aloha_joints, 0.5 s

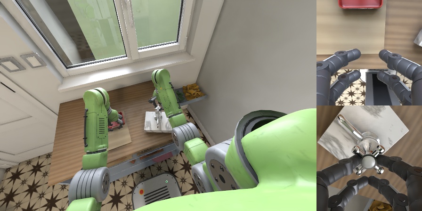R joints -1 -1 61 53 120 148 95, 538 -185 169, 0 1 -100, 90 44 0, 20, tips 19 -18 146, 18 17 146, -18 4 147, -18 -8 146. L joints -11 -20 82 52 118 151 -141, 474 118 191, 0 0 -100, 0 -100 0, 26, tips 18 21 147, 18 -21 147, -18 -21 147, -18 21 147. Torso joints 770. Base. Camera 103 -24 808, 56 -19 -80, -32 -95 0
[-0.200, -0.356, 1.440, 0.905, 2.052, 2.632, -2.461, 0.20, 0.018, 0.021, 0.147, 0.018, -0.021, 0.147, -0.018, -0.021, 0.147, -0.018, 0.021, 0.147, -0.024, -0.017, 1.061, 0.928, 2.092, 2.590, 1.659, 0.16, 0.019, -0.018, 0.146, 0.018, 0.017, 0.146, -0.018, 0.004, 0.147, -0.018, -0.008, 0.146, 0.770, 0.000, 0.000, 0.000]

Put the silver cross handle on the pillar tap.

[-0.200, -0.358, 1.442, 0.905, 2.051, 2.633, -2.462, 0.21, 0.018, 0.021, 0.147, 0.018, -0.021, 0.147, -0.018, -0.021, 0.147, -0.018, 0.020, 0.147, -0.025, -0.018, 1.059, 0.930, 2.091, 2.588, 1.661, 0.27, 0.019, -0.029, 0.146, 0.018, 0.027, 0.146, -0.018, 0.018, 0.147, -0.018, -0.021, 0.147, 0.770, 0.000, 0.000, 0.000]
